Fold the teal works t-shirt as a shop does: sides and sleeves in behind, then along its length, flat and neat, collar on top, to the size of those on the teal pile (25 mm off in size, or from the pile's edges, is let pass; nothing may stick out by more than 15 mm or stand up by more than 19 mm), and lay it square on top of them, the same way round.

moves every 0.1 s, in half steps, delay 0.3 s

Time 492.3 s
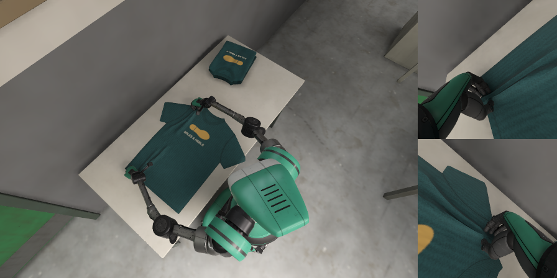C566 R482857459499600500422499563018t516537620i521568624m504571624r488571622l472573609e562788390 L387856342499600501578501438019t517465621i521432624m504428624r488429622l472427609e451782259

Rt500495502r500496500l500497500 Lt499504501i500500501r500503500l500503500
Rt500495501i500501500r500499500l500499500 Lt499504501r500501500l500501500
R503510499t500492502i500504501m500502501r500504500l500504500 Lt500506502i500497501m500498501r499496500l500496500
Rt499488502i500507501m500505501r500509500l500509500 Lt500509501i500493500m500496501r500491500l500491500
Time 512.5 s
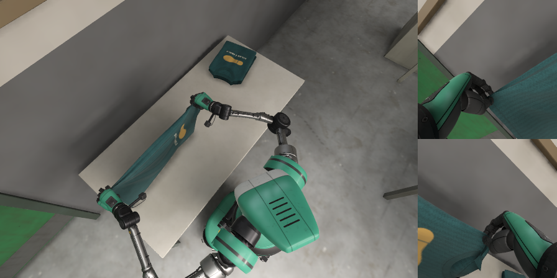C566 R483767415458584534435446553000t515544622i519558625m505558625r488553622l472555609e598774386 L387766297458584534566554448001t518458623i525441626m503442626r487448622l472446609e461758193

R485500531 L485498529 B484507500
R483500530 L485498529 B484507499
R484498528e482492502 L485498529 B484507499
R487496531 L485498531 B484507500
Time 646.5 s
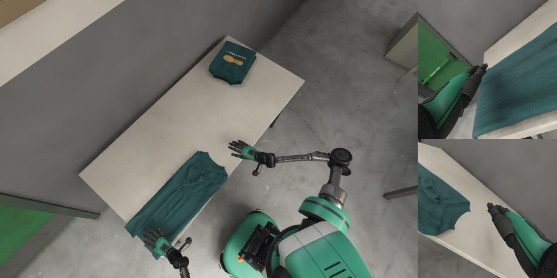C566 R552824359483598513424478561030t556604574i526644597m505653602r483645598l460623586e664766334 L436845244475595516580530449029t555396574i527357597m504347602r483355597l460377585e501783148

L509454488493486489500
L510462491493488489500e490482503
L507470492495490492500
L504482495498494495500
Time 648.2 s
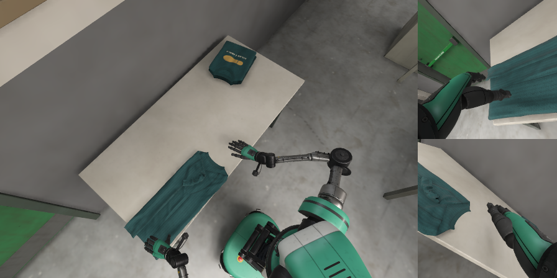C566 R552824359483598513424478561030t556604574i526644597m505653602r483645598l460623586e664767334 L440828240488599505591513460091t538493626i521388621m504387624r487384618l469390598e499777147

Rt502499501i500499502
Rt517484510i499492509m500495506r500499502
Rt522456528i497483516m500481515r501490509l502498503
Rt503426543i495468523m499471519r503477518l505493509
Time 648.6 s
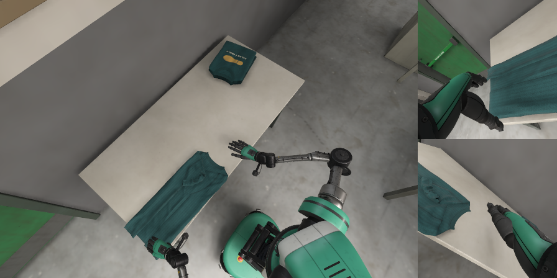C566 R552824359483598513424478561030t556604574i526644597m505653602r483645598l460623586e664767334 L440828240488599505591513460096t516512623i521394624m504393625r487393622l471396602e499777147

Rt462409542i496475517m499468516r504470519l509486514
Rt441423524i498485509m500475510r504474514l509485513
Rt456454506i499490504m500483504r502484507
Rt475478497m500489502r501492503l503495504
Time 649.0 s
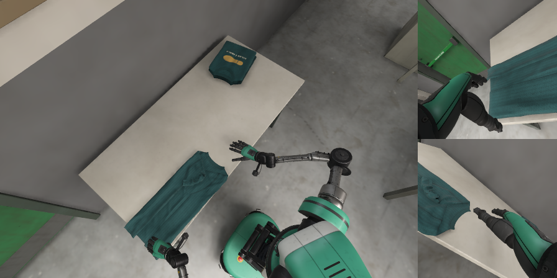C566 R552824359483598513424478561059t573551609i523620617m504630619r485629611l463618591e664767334 L440828240488599505591514460096t515512623i521394624m504394625r487393622l472396602e499777147

Rt490492498
Rm500498500l501499501
B502500504
B506500512
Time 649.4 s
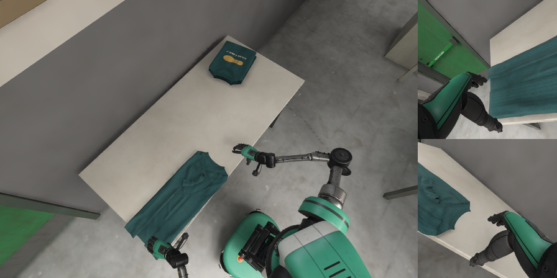C566 R552824359483598513424478561096t520489624i521603625m504607625r488608621l471605601e664767334 L440828240488599505591514460096t515512623i521394624m504394625r487393622l472396602e499777147

B511499523
B516499533
B522499543
B526500552
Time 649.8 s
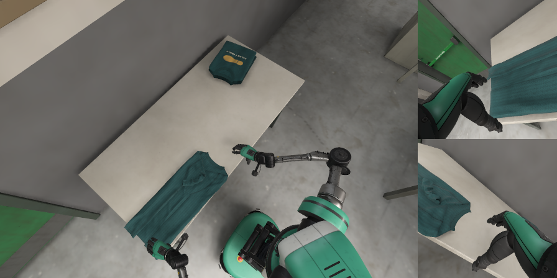C566 R548824358482598513422478559096t515488623i521601626m504606625r488607622l472605602e658767337 L439828237487599505592514463096t515512623i521394624m504394625r487393622l472396602e500777145

B530500560
B533500567
B536499573
B537500577
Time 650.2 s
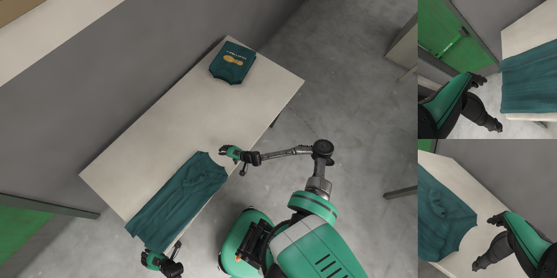C566 R523824357481598510415478548096t515488623i521601626m504606625r488607622l472605602e632767351 L431828222487599503596514475096t515512623i521394624m504394625r487393622l472396602e504777138

B539500580
B540500582
B540500582
B540500581
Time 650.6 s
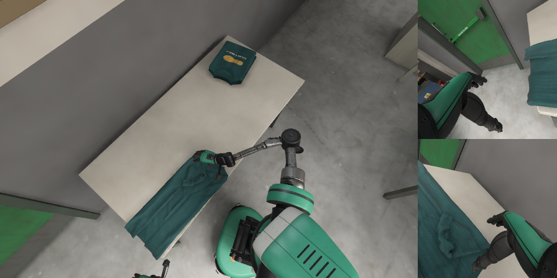C566 R483824346479598506407478529096t515488623i521601626m504606625r488607622l472605602e590767365 L423828194486599500599514497096t515512623i521394624m504394625r487393622l472396602e512777128

B539500578
B537500574
B534500569
B530500563
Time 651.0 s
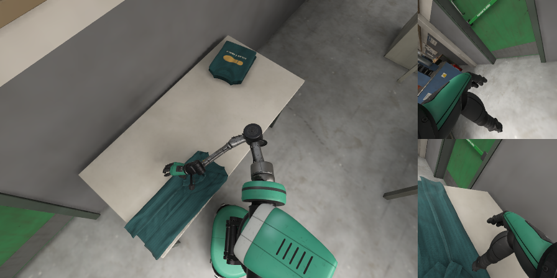C566 R443824324478598501403478506096t515488623i521601626m504606625r488607622l472605602e543767368 L421828163487599497597513520096t515512623i521394624m504394625r487393622l472396602e524777120

B526499555
B523499546
B519499537
B513500527
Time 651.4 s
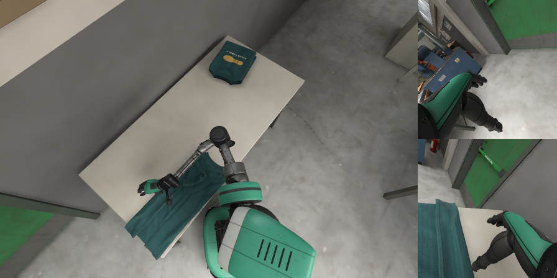C566 R415824300479598496403478486096t515488623i521601626m504606625r488607622l472605602e506767363 L425828137488599495591513539096t515512623i521394624m504394625r487393622l472396602e534777115

B508500517
hold
hold
hold
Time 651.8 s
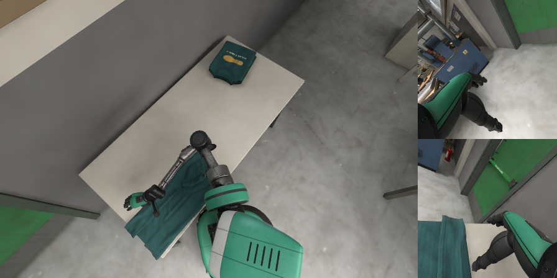C566 R402824285479598494405479477096t515488623i521601626m504606625r488607622l472605602e490767358 L428828124489599493587513548096t515512623i521394624m504394625r487393622l472396602e538777114

hold
hold
hold
hold
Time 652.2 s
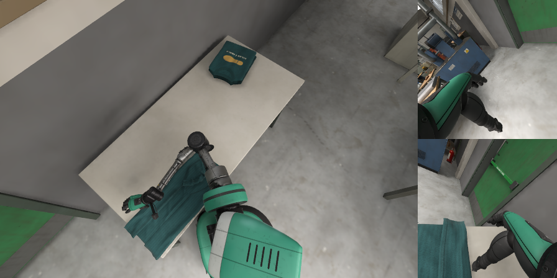C566 R402824284479598494405478476096t515488623i521601626m504606625r488607622l472605602e489767358 L429828124488599493586514548096t515512623i521394624m504394625r487393622l472396602e539777114

hold
hold
R500498500 L500498500
Re500502500 L500498500e501504498
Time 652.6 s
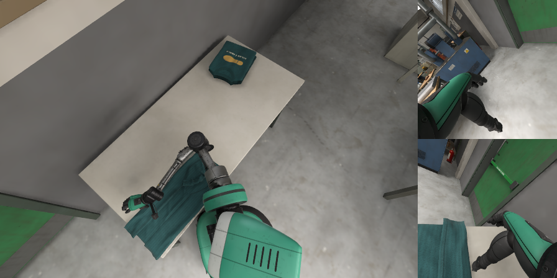C566 R402824284479598494405478476096t515488623i521601626m504606625r488607622l472605602e489767358 L429828123488599493586513548096t515512623i521394624m504394625r487393622l472396602e538777114

R500498500e499506502 Le501508498
Re501510503 L500498500e499514496
R500496500e501512504 Le500516494
Re501514504 Le500520494
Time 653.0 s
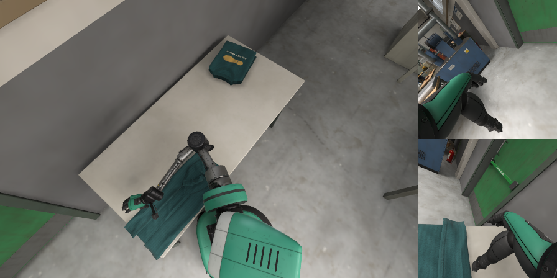C566 R402824284479598494405478476096t515488623i521601626m504606625r488607622l472605602e489767358 L429828123488599493586513548096t515512623i521394624m504394625r487393622l472396602e539778114

R500496500e501516504 Le500522494
Re501516504 Le498524493
Re501520503 Le498528493
Re501520503 Le498528493
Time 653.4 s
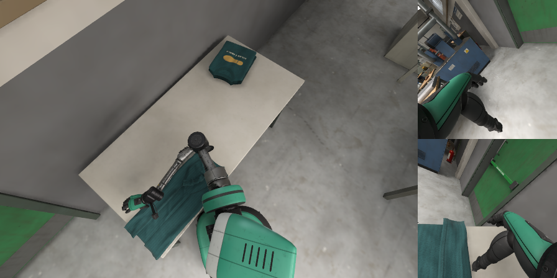C566 R402824284479598494405478476096t515488623i521601626m504606625r488607622l472605602e489770359 L429828123488599493586514549096t515512623i521394624m504394625r487393622l472396602e538781112

Re501520503 Le496528492
R500498500e501522503 Le496530492
Re502522501 Le496532494
R500498500e502520501 L500498500e496530494
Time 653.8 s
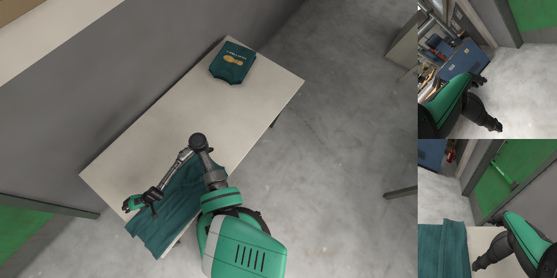C566 R402824284479598494405478476096t515488623i521601626m504606625r488607622l472605602e489774359 L429828124488599493586514548096t515512623i521394624m504394625r487393622l472396602e538787111

R499500502e502516501 Le496524494
Re500514500 L500500500e495520496
R500500500e500510500 L500500500e496516499
Re500508500 L500502500e496510499
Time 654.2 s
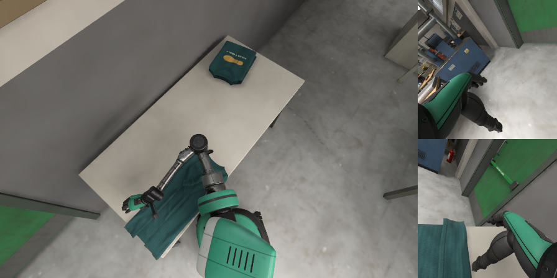C566 R402824284479598494405478476096t515488623i521601626m504606625r488607622l472605602e490779360 L429828123488599493586514548096t515512623i521394624m504394625r487393622l472396602e537794110

Le501506498
hold
hold
hold
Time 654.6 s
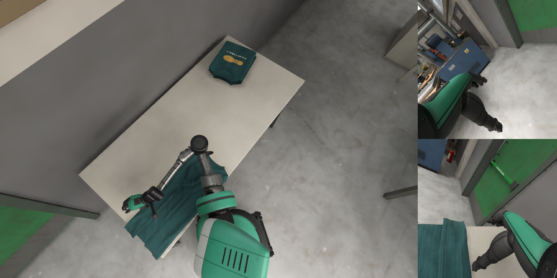C566 R402824284479598494405478476096t515488623i521601626m504607625r488607622l472605602e490780360 L429828124488599493586514548096t515512623i521394624m504394625r487393622l472396602e536796109

hold
hold
hold
hold
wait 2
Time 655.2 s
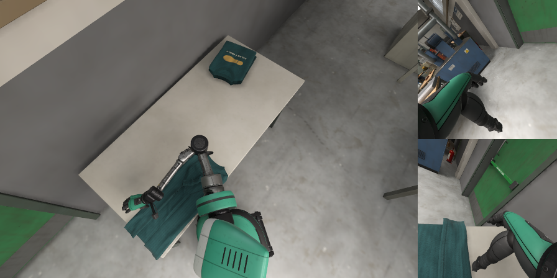C566 R402824284479598494405478476096t515488623i521601626m504606625r488607622l472605602e490780360 L429828123488599493587514548096t515512623i521394624m504394625r487393622l472396602e536796109

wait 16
R495502502501500498500
R484506509499502496500
R471512515501504492500
R462520518500506487500
R454528515500504481500
R450534508502500475500e444552478
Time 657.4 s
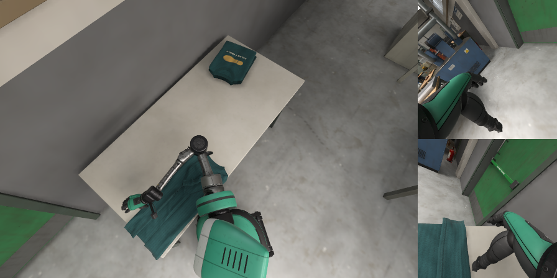C566 R400825286481598494405480477096t515488623i521601626m504606625r488607622l472605602e487783359 L429828123488599493587514548096t515512623i521394624m504394625r487393622l472396602e536796109

R453540496504492472500e432546465
R454540479505486468500e421542453
R462542463508480465500e415534442
R468532448510472465500e412518430
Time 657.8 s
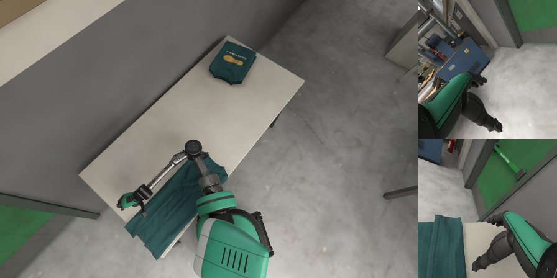C566 R391832288496600496403496478096t515488623i521601626m504606625r488607622l472605602e476794354 L429828124488599493587514548096t515512623i521394624m504394625r487393622l472396602e536796109

R473520439512466466500e413504422
R481504434512462468500e418490415
R488492434513460471500e427480412
R490476439514460478500e438468414
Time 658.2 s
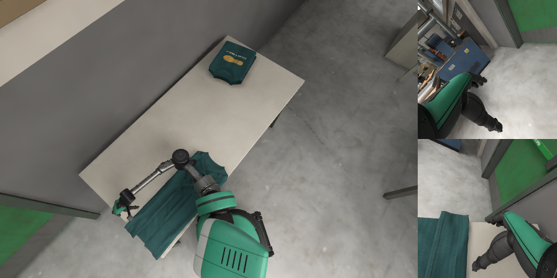C566 R384839280523597503410522462096t515488623i521601626m504607625r488607622l472605602e457798339 L429828123488599493586514548096t515512623i521394624m504394625r487393622l472396602e536796109

R494468447513464481500e450462420
R498462457512470483500e462460429
R500462466511474487500e473464439
R499468474509480493500e483470453
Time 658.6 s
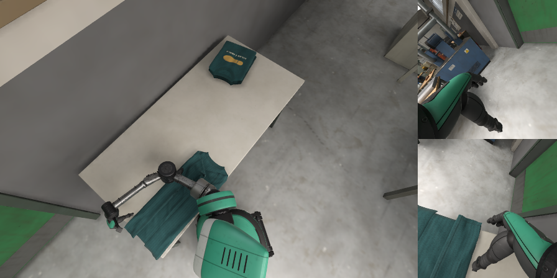C566 R382837267538590522431544442096t515488623i521601626m504607625r488607622l472605602e444792321 L429828123488599493586514548096t515512623i521394624m504394625r487393622l472396602e536796109

R500476483506488496500e490478469
R501486492503494497500
hold
R500498500
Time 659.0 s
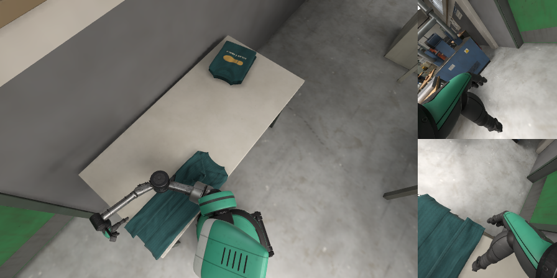C566 R382829260541584535446554435096t515488623i521601626m504607625r488607622l472605602e439786310 L429828123488599493587513548096t515512623i521394624m504394625r487393622l472396602e536796109

hold
hold
hold
hold
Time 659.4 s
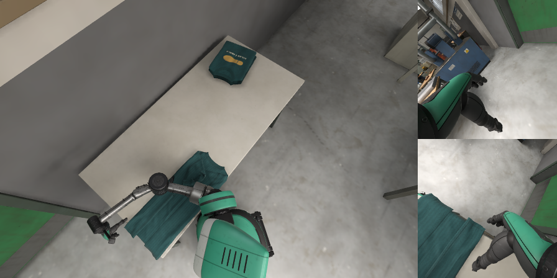C566 R382828260541583537448555435096t515488623i521601626m504607625r488607622l472605602e439785309 L429828123488599493587513548096t515512623i521394624m504394625r487393622l472396602e536796109

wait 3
L499500504502500501500
L494504517509498499500
L485512541520496499500e473514503
L473518569530494498500e457518506
L465520596540492495500e439520510
L462518624548490492500e422522516
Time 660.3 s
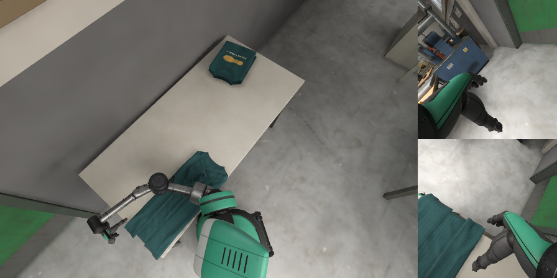C566 R382828260541583537447555435096t515488623i521601626m504607625r488607622l472605602e439785309 L428829128489599500586510550096t515512623i521394624m504394625r487393622l472396602e534798110

L462512648550492486500e408520524
L466504666547492481500e397508533
L476496678543492475500e389494543
L490492681534492470500e388480551
